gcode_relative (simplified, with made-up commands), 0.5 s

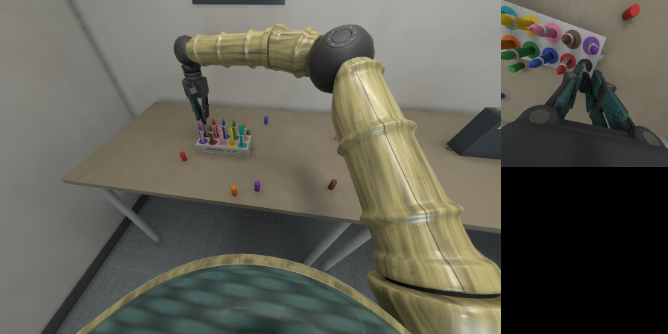R 762 316 150, 1 0 -100, 1 100 0, 17. Base. Camera 130 12 518, 68 10 -72, 14 -99 0

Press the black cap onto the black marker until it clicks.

G91 G1 X0.1 Y-0.1 Z-20.4 A0.0 B0.0 C0.0 S1.2
